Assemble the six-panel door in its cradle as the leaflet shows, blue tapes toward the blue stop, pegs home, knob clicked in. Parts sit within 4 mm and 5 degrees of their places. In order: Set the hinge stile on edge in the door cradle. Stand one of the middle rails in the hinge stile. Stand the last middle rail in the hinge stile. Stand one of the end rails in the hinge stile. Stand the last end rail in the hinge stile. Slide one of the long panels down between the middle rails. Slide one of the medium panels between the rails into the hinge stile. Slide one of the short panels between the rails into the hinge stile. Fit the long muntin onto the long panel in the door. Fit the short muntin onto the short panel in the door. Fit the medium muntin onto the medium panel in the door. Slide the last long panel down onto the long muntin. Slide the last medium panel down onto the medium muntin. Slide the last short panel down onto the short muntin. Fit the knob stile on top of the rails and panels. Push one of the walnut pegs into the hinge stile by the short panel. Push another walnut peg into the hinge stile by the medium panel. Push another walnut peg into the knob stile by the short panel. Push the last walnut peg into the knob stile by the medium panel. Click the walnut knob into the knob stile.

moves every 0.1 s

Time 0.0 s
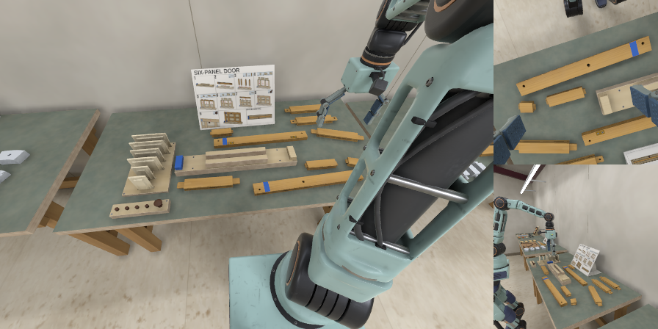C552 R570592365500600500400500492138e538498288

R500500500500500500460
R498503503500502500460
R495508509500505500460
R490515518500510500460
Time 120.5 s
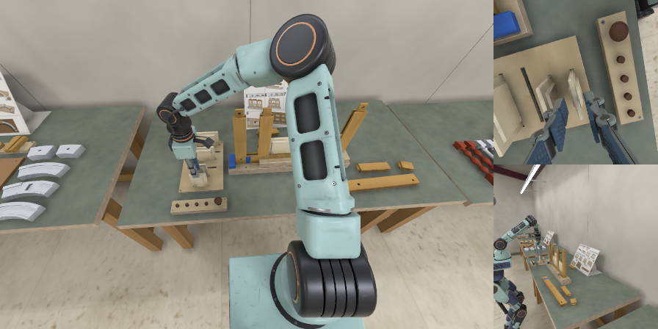C552 R447646360500600501507501400026e520533337

R500510500
R500505499
hold
R500500500
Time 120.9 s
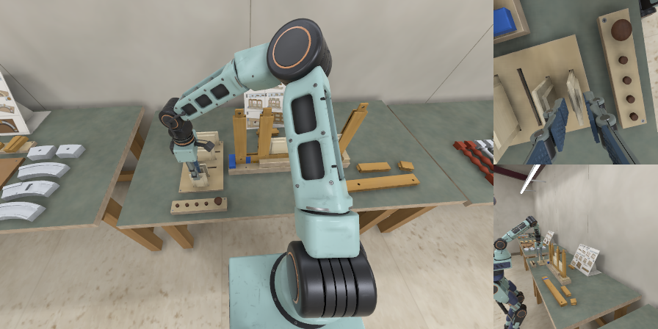C552 R447649360499600501507501400026e519534338

R500500501500500500474
hold
hold
hold
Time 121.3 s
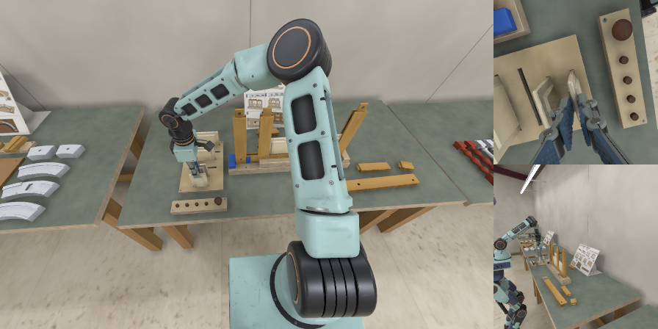C552 R447649360499600501507501400006e519535338

hold
hold
hold
hold
R500493500
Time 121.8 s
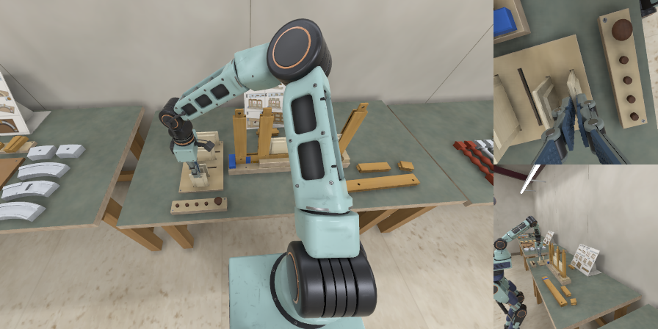C552 R447649360499600501507501400006e519535338

R500487500
R500483499
R500481500
R500480500
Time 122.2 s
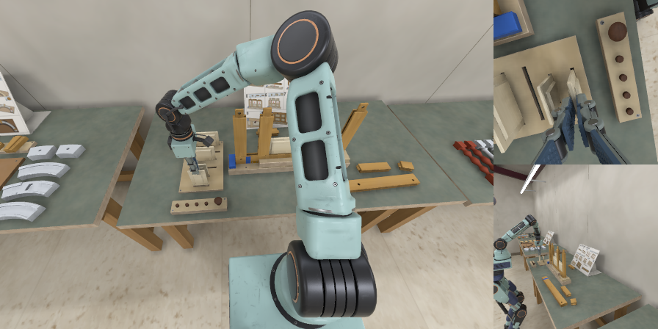C552 R447642360499600501507501400006e521531336

R502480500
R508476502499500499500e512492494
R515471503
R523464505498499499500
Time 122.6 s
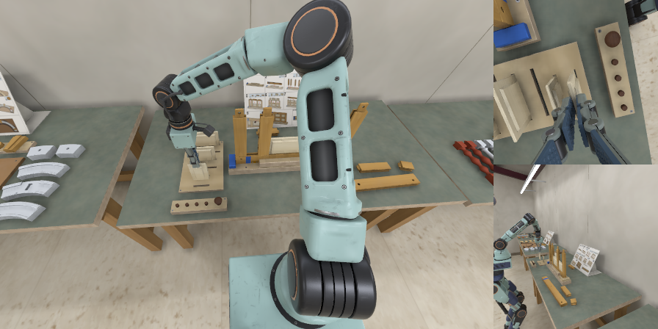C552 R450631361500600501507501400006e526526332

R527460505
R529457507498500499500
R529457507498500499500
R528456508498499499500e520488485
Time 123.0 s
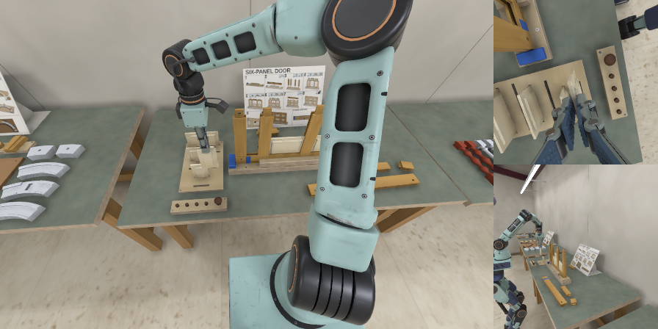C552 R462613364500600498508498400006e536518324

R527457508498499499500
R527456510498499498500
R527456510
R526457511498500499500
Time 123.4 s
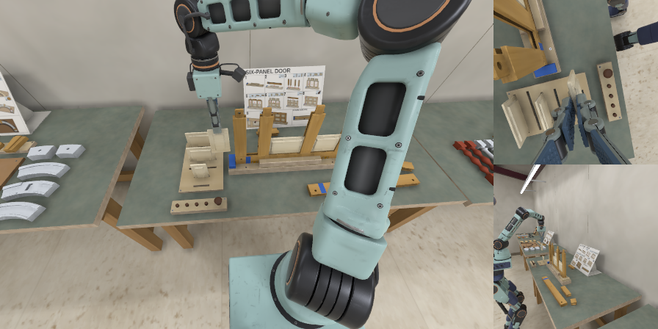C552 R473596367502600496510496401006e542514317

R527457513e508496492
R527457516e507498495
R527459516e505498496
R527461519501500500500e503499498
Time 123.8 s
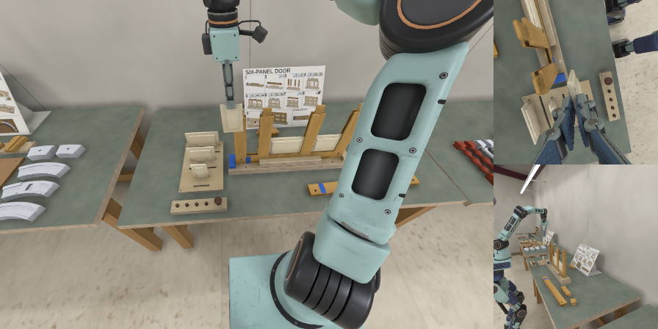C552 R486575373502600495510495401006e545512314

R528464523502501500500e502501501
R528470527503501500500e502504504
R527478529504501501500e502506507
R522491525
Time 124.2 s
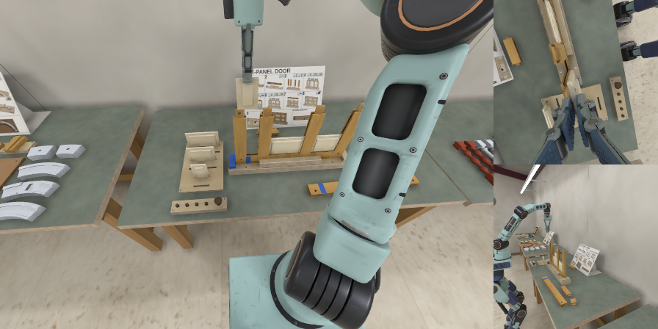C552 R498562384500600499509499400006e547513315

R514502518502501500500
R506511510
R502513503
R500508500
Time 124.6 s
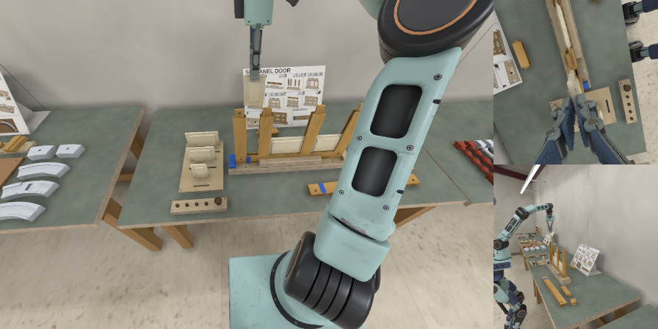C552 R502565389500600500508500400006e548515317

R500502500
R500500500
hold
hold
R500502501
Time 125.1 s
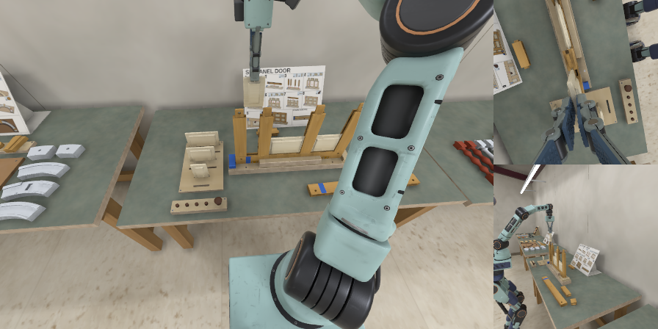C552 R502565389500600501508501400006e548515317

R500504501
R500505501
R500505500
R500505500
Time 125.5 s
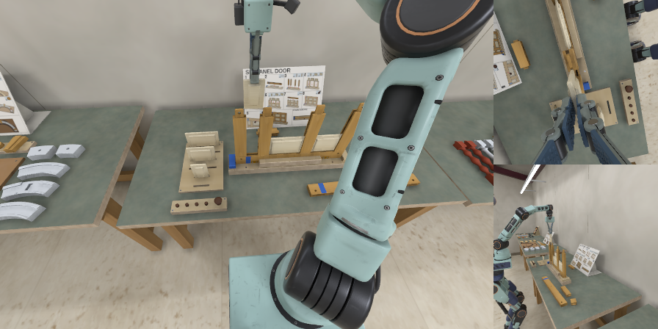C552 R502567389500600501508501400006e549515317

R500505500
R500505500
R500505500
R500505500
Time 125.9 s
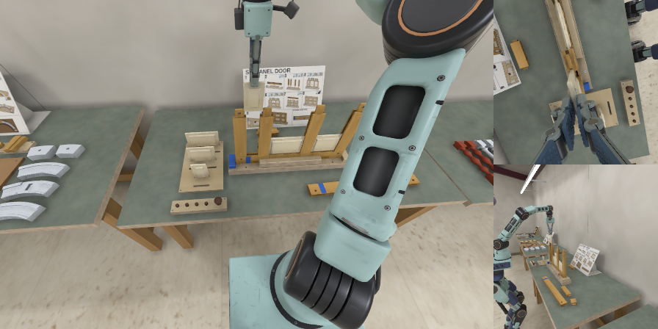C552 R502570389500600501508501400006e549515317

R500506500
R500506500
R500505500
R500505500
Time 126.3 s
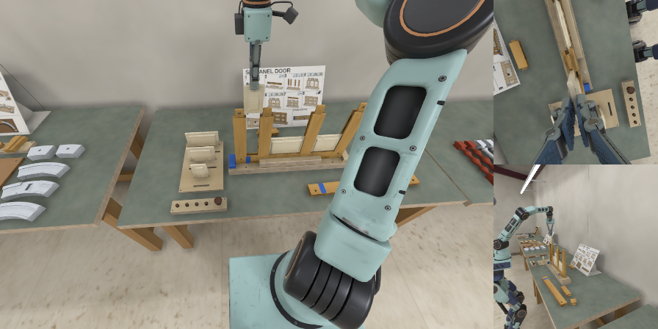C552 R502572390500600501508501400006e550515317

R500505500
R500505500
R500505500
R500505500
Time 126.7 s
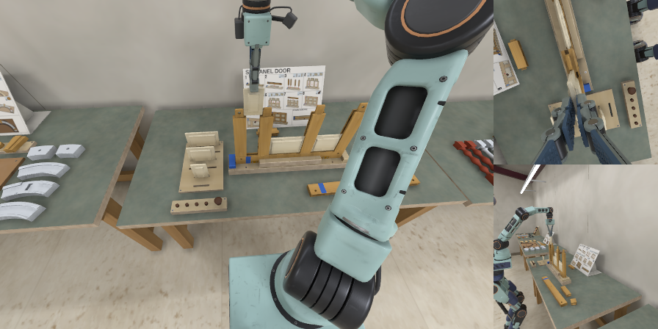C552 R502575390500600501508501400006e550516317

R500506500
R500506500
R500505500
hold
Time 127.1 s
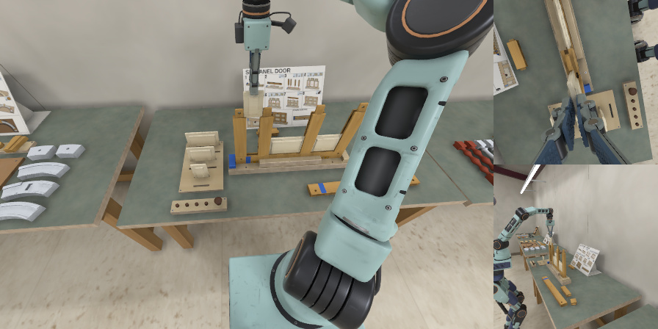C552 R501577390500600501508501400006e551516317

hold
hold
R500508500
R500518500
R501526501
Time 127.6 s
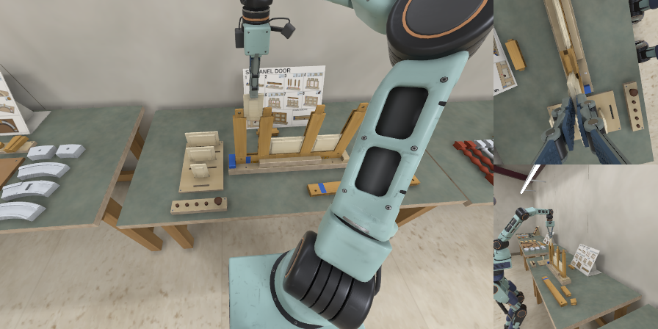C552 R502581390500600501508501400006e552516318

R501529500e509506504
R500531499e509507504
R500532500e507506504
R500532500501500500500e506506504
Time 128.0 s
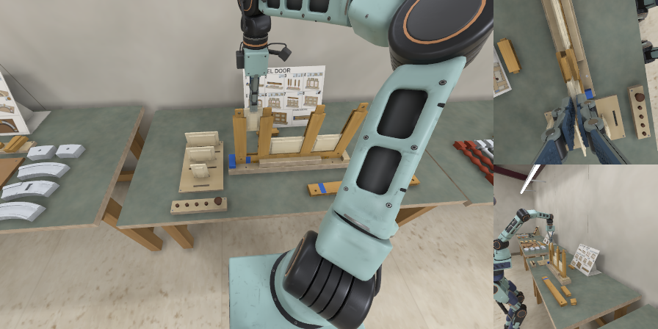C552 R502593390500600501508501400006e555519320

R500531500
R500531500
R500531500
R500532500
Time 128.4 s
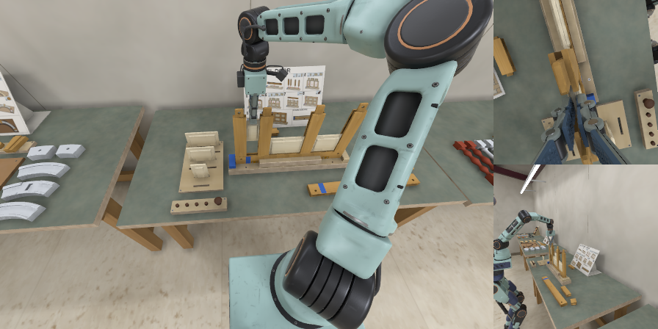C552 R502608390500600501508501400006e556522322

R500533499
R500531499
R500529500
R500524500e504511508
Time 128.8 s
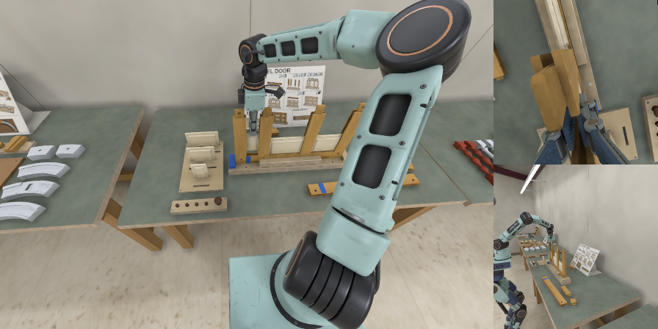C552 R502622389500600501508501400006e557526326

R500517500
R500511500
R500506500500500500513
R500503500
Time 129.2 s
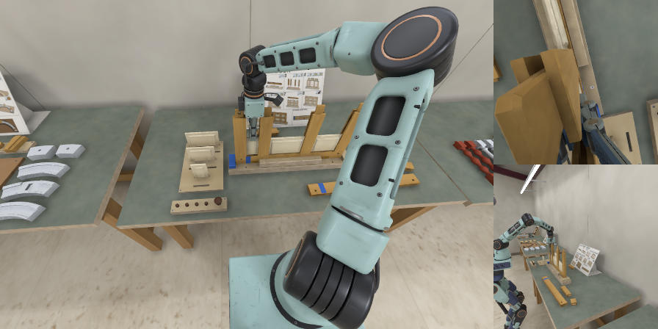C552 R502628390500600501508501400008e558529328

hold
hold
hold
hold
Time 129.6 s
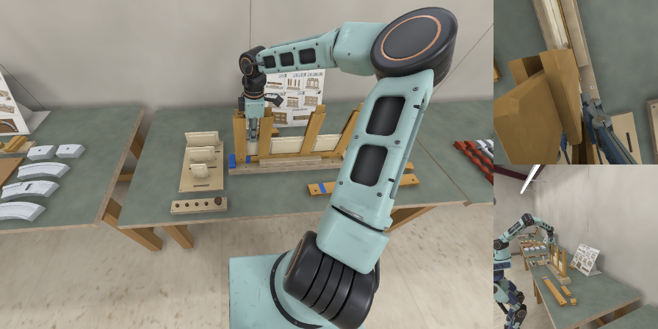C552 R502628390500600501508501400019e558529328

R500498500
R500491500
R500482498
R501478489
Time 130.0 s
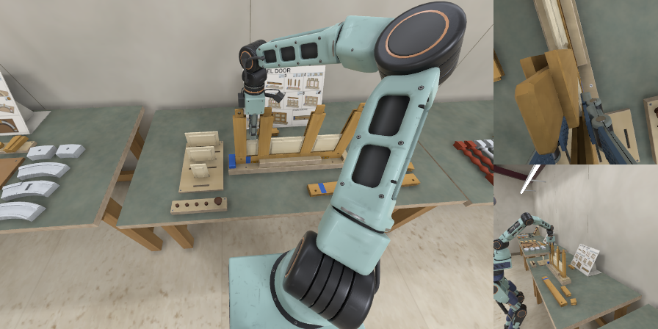C552 R502622389500600501508501400019e558527326

R502479480
R502483472
R503488468
R509497465500500500500e511484473
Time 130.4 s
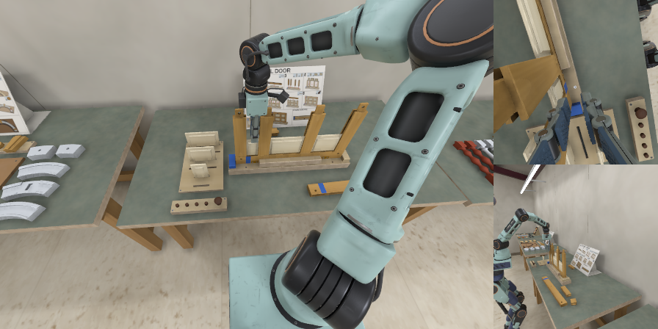C552 R503616376500600502508502400019e560519316

R517507466500501501539
R531514473500501501500
R543517480500502501500
R550517488501502501500
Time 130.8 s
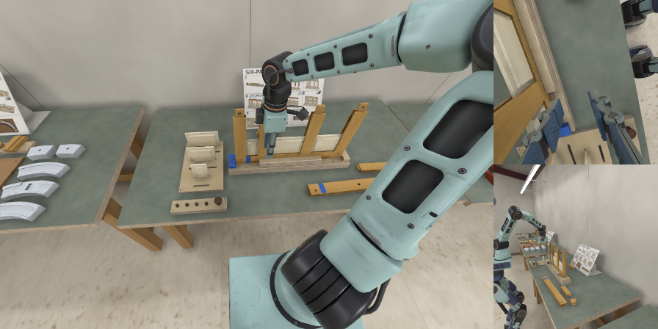C552 R518622366499600503505503400046e567514304

R552517493501502500500e525504479
R553516497500502500500
R552515500
R553514502500501500500
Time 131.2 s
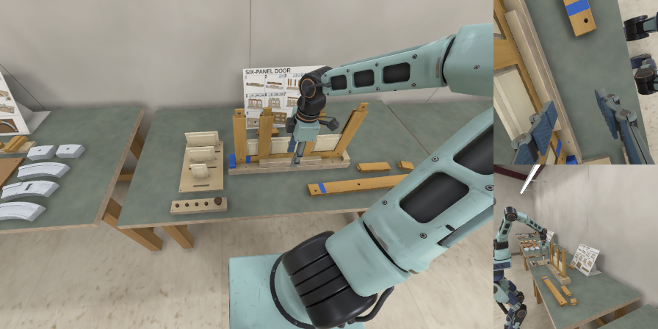C552 R541629365498600504503504400058e578517295

R553514503
R553513505e522514491
R552513506e522516492
R554514506e521518494
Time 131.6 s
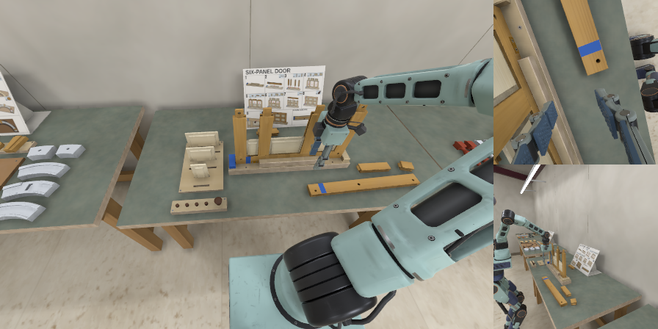C552 R565635367498600504503504400058e588523291

R554514507e520519495
R552514509e518519497
R552514509e517520499
R552514510e516522501
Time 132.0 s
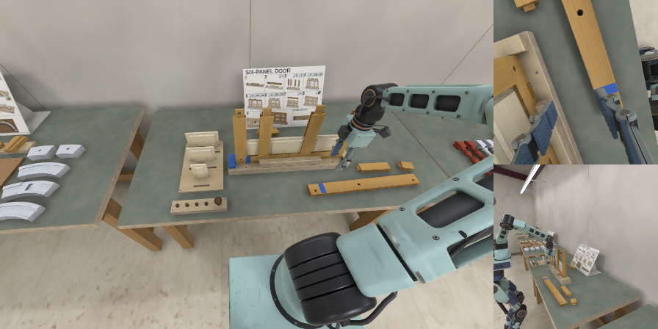C552 R588641371498600504503504400058e597532289

R552514510500500499500e515523503
R552515510e514525505
R551514511500499498500e512525508
R551515513e511527511
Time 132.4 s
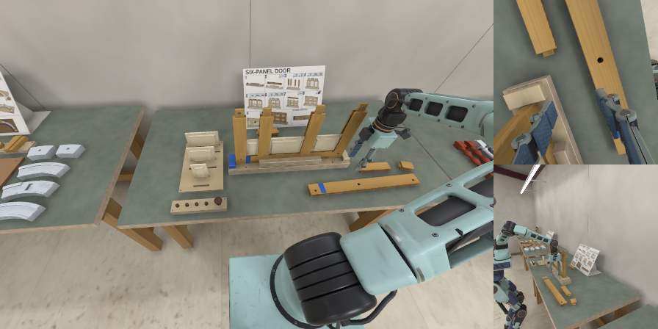C552 R608647375498600503503503400058e604544292

R551515514500499499500e509529514
R551516513499499499500e506531517
R550517515499499498500e503533521
R547518516499498498500
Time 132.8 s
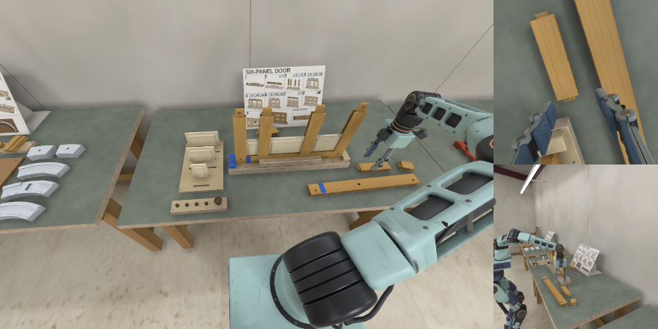C552 R633655381499600501505501400058e607558299

R543518516
R531515512
R519510509
R508504506
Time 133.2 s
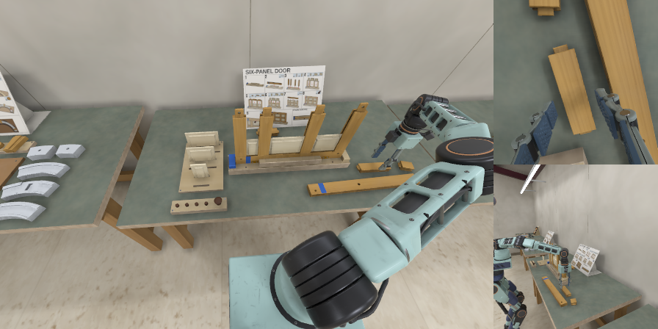C552 R645660385499600501506501400058e605571309

hold
hold
R500499500500500499500
R500500500
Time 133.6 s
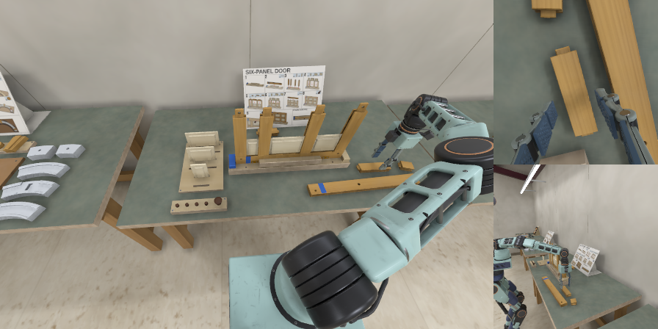C552 R645660386501600501507501400058e605571309

R500505501
R499511501
R499515501
R500515500
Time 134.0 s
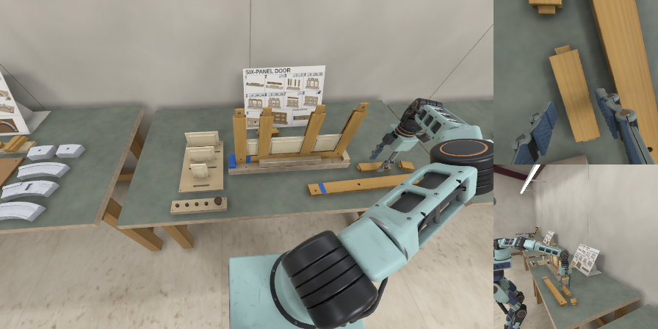C552 R645664386500600501507501400058e605573310

R501511500
R500507500
R500503500
hold
